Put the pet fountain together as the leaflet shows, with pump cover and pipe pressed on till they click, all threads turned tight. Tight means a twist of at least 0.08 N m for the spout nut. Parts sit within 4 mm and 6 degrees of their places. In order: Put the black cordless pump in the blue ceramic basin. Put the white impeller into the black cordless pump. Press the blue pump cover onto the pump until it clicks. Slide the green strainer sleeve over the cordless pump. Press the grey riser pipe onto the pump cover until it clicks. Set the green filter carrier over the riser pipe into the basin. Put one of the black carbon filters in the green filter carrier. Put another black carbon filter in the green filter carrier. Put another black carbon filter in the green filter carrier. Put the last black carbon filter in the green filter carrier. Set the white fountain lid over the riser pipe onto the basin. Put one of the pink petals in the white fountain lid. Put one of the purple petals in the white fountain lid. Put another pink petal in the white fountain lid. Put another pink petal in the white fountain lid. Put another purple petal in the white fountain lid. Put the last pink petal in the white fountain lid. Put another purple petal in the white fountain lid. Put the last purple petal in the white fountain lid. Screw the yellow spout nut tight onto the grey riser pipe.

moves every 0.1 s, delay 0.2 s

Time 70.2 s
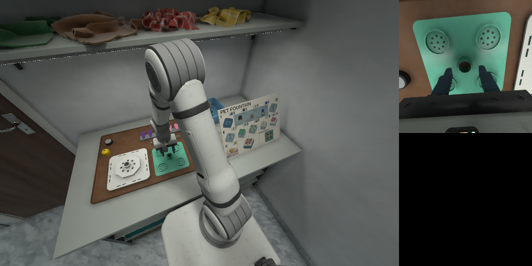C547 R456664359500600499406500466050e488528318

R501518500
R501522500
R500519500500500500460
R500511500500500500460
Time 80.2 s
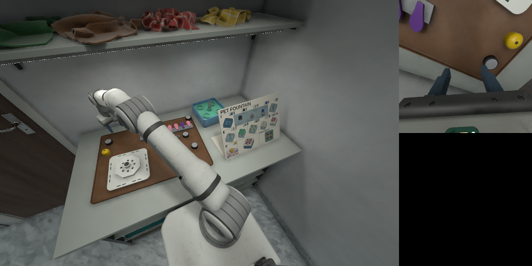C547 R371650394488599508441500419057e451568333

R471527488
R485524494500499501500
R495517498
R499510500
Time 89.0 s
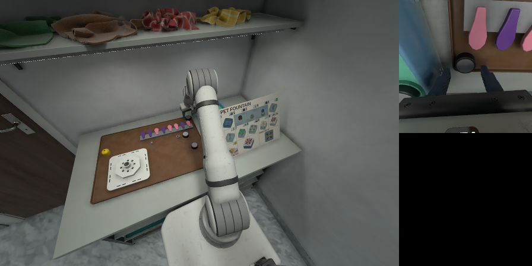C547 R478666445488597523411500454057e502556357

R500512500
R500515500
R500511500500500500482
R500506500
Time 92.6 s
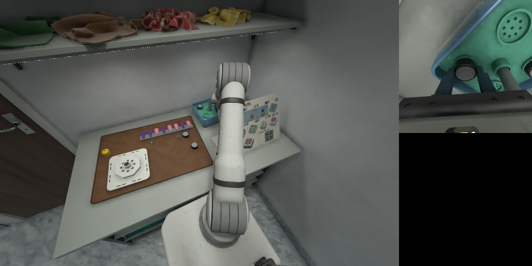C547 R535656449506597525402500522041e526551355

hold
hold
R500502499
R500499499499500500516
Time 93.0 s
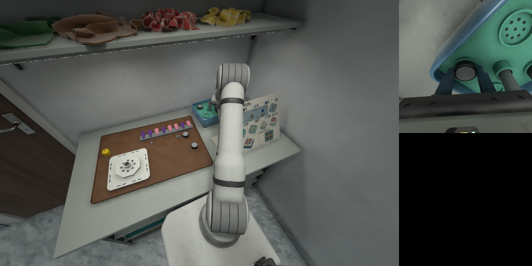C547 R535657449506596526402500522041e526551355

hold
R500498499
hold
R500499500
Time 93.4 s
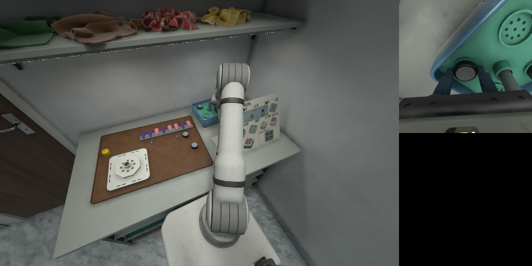C547 R535657448506597525402500522054e526551355

hold
R500498500
R500488500
R499476499
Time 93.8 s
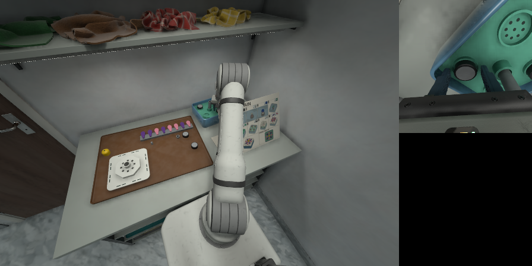C547 R535657448506597525402500522057e526551355

R496463497499501500500
R491457493
R480464485497502501500
R470477476496503501500
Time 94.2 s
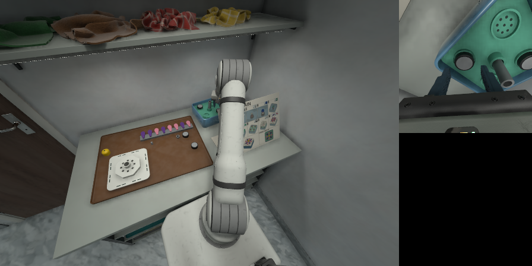C547 R534644447506597524403500523057e525545350

R458493468495503501500
R451505462494504502500
R448513459493504502500
R448517460493504502500
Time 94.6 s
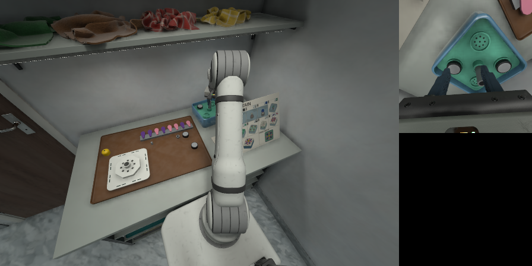C547 R518639435505598518404500527057e518538342

R448520460493504502500
R449522461494505503500
R450524461494504503500
R452526462494504503500
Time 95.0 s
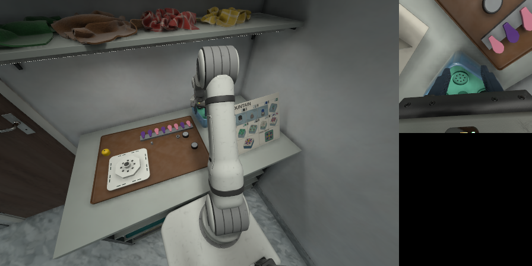C547 R500645421504599509405501532057e511536339

R457528466494504502500
R464529473495503502500
R477528482
R488525491499501501500
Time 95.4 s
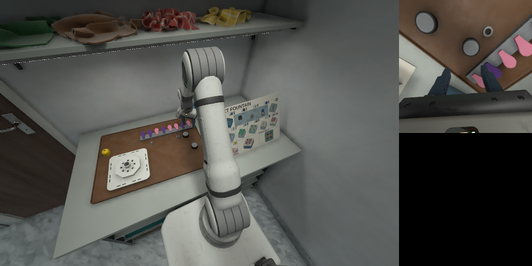C547 R481656406501600501407501538057e502536338

R496516497
R499509499
hold
hold
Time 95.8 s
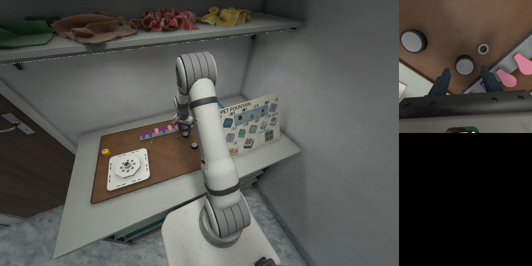C547 R476665402500600500408501539057e498540341

hold
hold
R501506501
R502513501
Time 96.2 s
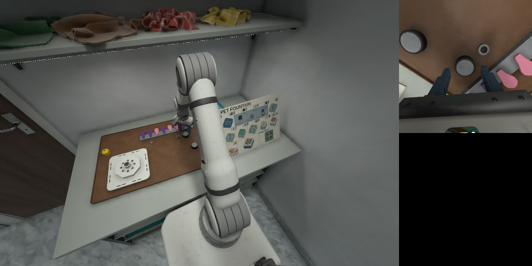C547 R476666402500600500408500539057e498540341

R501516500
R500514499499500500482
R500507499
hold
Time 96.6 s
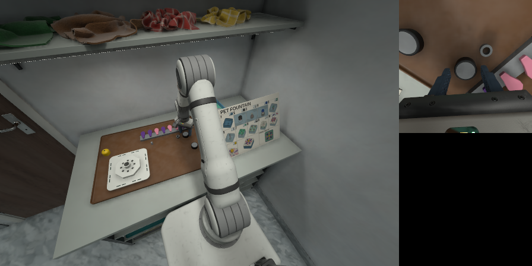C547 R477671402500600499408501539057e497543344

R500500500
hold
hold
R500498500
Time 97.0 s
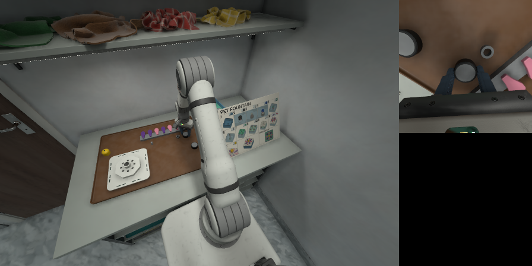C547 R477672403500600499408501539041e497543345

R501489500
R502478501
R506466506500499500500
R512460512500498500500
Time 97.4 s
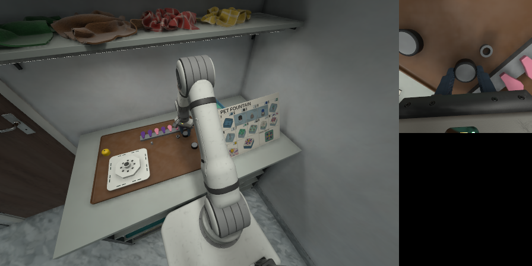C547 R477669402500600499408501539041e497543344

R524462523500497500500
R534469533500495500500
R541476540500494500500
R543481542500494500500
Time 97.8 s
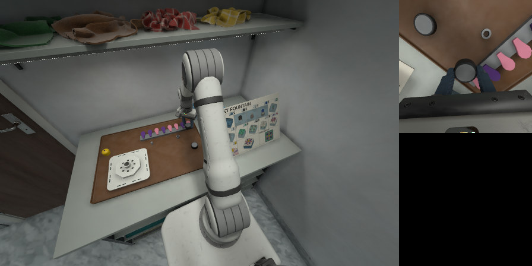C547 R484654409500600499407500536041e502537340

R544485542500494500500
R543489541500494500500
R538495536501495500500
R530500530501496499500
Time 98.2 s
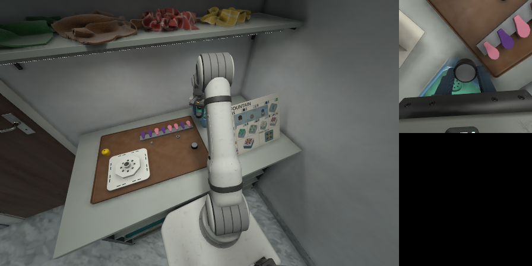C547 R503646428500600499404500527041e512543348

R520507519
R510512511500499500500
R504512504500499500500
R501507501
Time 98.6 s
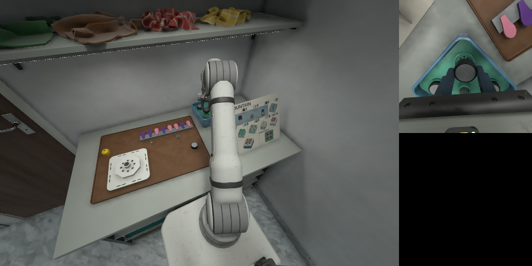C547 R512649437500600499403500523041e517550354

hold
hold
hold
R499507498
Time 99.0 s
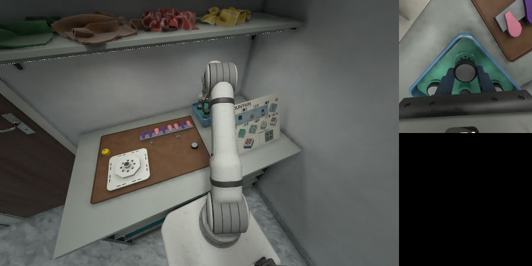C547 R513650438500600499402500522041e517551355

R499514497
R499517497
R500513499
R500512500
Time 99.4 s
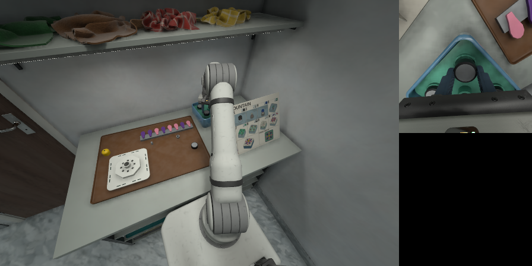C547 R512654437500600499402500522041e517551355

R500512500
R500510499
hold
hold
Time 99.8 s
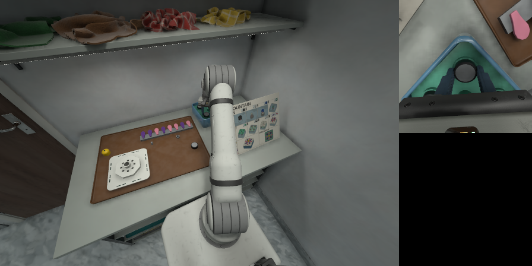C547 R512658438500600500402500522041e516553357

R500504499
R500501499500500500516
R500500499
hold
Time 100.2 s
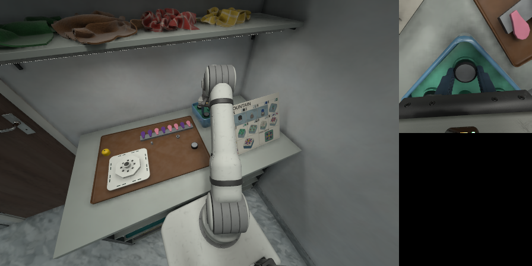C547 R512658437500600500402500522041e516553357

hold
hold
hold
R500497500
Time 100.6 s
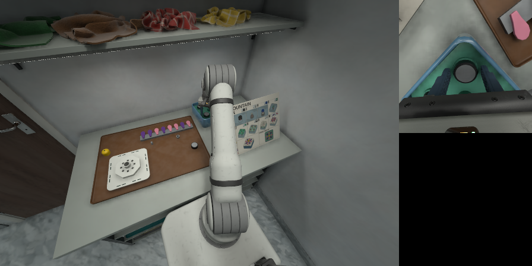C547 R512658437500600500402500522057e516553356

R500487500
R499474499
R497462491
R493456482501499500500
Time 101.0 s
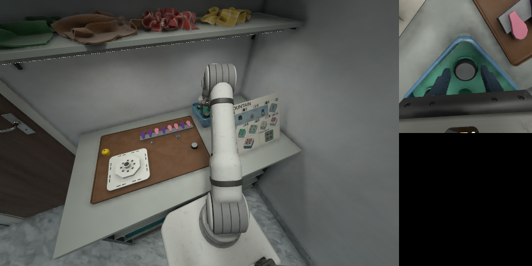C547 R512653437500600500403500522057e517551354

R488458465503497499500
R483464452504495499500
R480473442505495499500
R479480439505495499500
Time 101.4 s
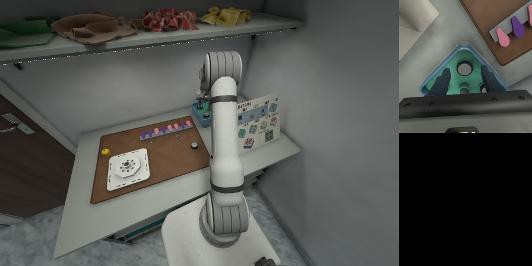C547 R509638427501600503402500520057e515540345

R478487437505494499500
R477492437504494500500
R479504441504495500500
R481517447504496500500
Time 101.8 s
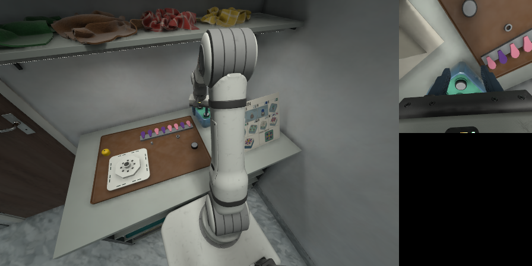C547 R500631402502599511401500512057e513524321

R485536460503496500500
R490550473502497500500
R495558486
R498556493
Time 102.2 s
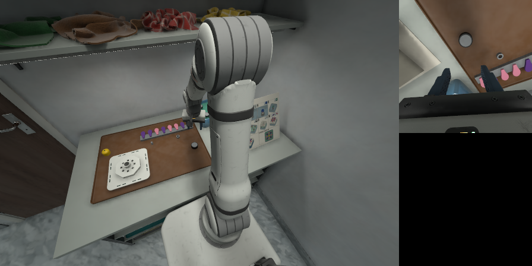C547 R493643382501599517400500505057e511519310

R499546497
R499533499
R500519500
R500510500
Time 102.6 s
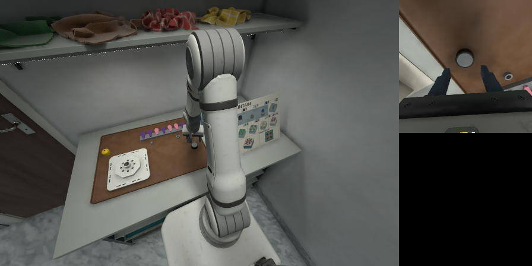C547 R492661380501599517400500505057e507524320

hold
R500501500
hold
hold
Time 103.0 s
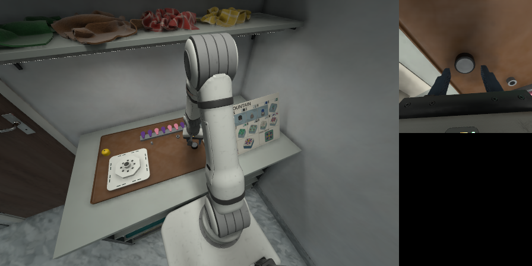C547 R492665380501599517400500505057e505527325

R501506499
R501513499
R501516499
R500514500500500500482
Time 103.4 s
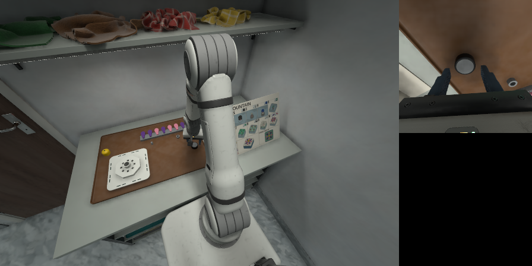C547 R492667379501599517400500505057e505528327

R500508500
hold
hold
hold
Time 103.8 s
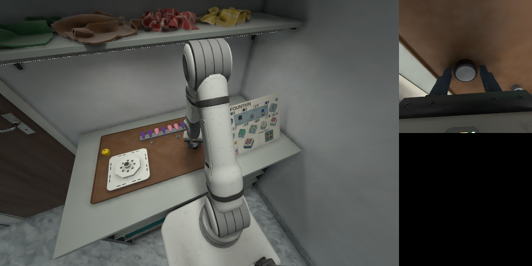C547 R492671379501599517400500505049e504530330

hold
R500498500
R500487500
R500474500
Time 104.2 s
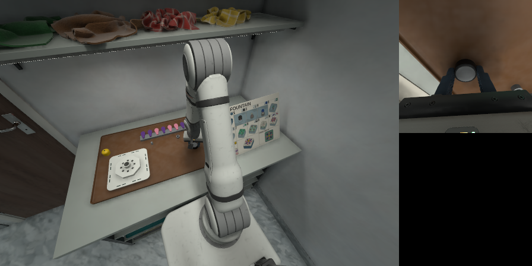C547 R492671379501599517400500505041e504530330

R500458501
R501446502
R503437507
R505436513
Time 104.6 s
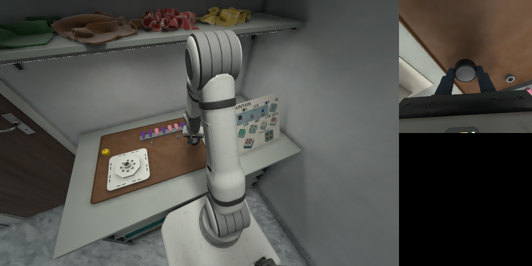C547 R492659380501599517400500505041e506525322

R509442526500502500500
R513451539
R517464551500503500500
R520476558500503499500
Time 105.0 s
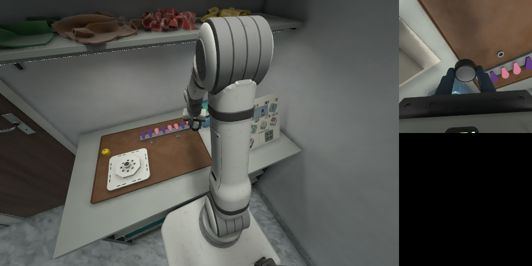C547 R496632390501599517400500507041e513518308

R522487562500504499500
R522493563500503500500
R522498564500503500500
R522502564501503500500
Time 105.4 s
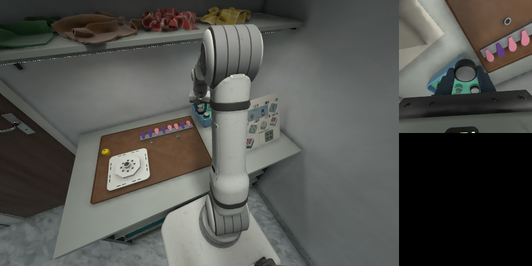C547 R503625411502599516401500511041e514522318

R522506564501504500500
R522508563501504500500
R522510563501504499500
R522514562501503499500
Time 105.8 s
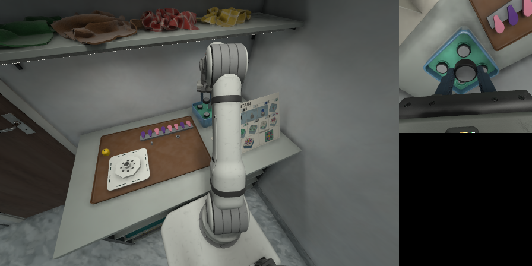C547 R512626437502599516401500516041e516534338

R520519560501503500500
R519525555501503500500
R515533543
R510539529501502500500
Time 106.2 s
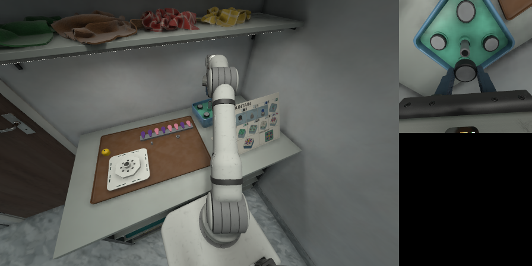C547 R521633464503599516402500521041e520563363

R505537516
R502530506
R500519502
R500509500
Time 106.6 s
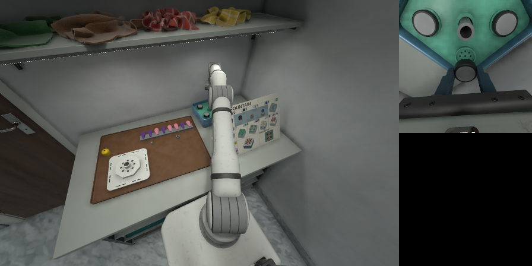C547 R524647472504599516403500523041e521578370

R499503500
hold
hold
hold
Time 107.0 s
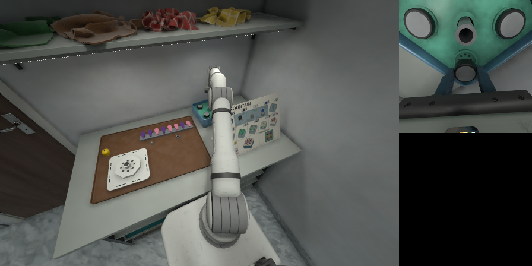C547 R524651473504599517403500523041e521580371

R500506498
R500512496
R500515497
R500513499
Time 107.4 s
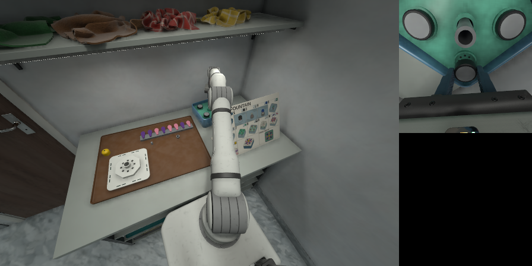C547 R524652472504599517403500523041e521579371

R500514499
R500514500
R500510499
hold
